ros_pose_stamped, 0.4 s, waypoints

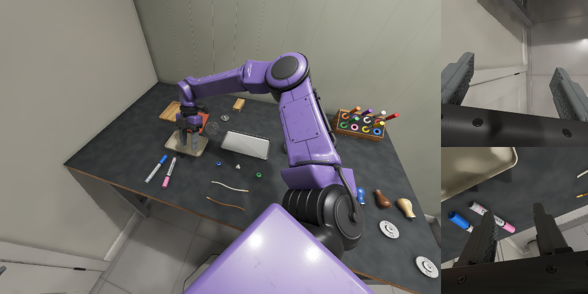R 520 -229 916, -30 36 -88, -92 -36 17, 46. L 474 326 995, 50 -23 -84, -85 -28 -43, 94. Base. Head -40 50. Camera 109 -50 1413, 49 -41 -77, -64 -77 0
right_pose: {position: {x: 0.5200, y: -0.2293, z: 0.9155}, orientation: {x: -0.789, y: 0.565, z: 0.234, w: 0.059}}
right_gripper: {position: 0.0456}
left_pose: {position: {x: 0.4737, y: 0.3260, z: 0.9954}, orientation: {x: -0.751, y: 0.594, z: -0.279, w: 0.069}}
left_gripper: {position: 0.0940}
base: {forward: 0.0000, left: 0.0000, turn_left: 0.000}
head: {pan: -0.699, tilt: 0.873}

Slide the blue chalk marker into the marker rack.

right_pose: {position: {x: 0.5795, y: -0.1201, z: 0.9033}, orientation: {x: -0.829, y: 0.496, z: 0.222, w: 0.131}}
left_pose: {position: {x: 0.4737, y: 0.3262, z: 0.9952}, orientation: {x: -0.751, y: 0.594, z: -0.279, w: 0.068}}
base: {forward: 0.0000, left: 0.0000, turn_left: 0.001}
head: {pan: -0.698, tilt: 0.873}
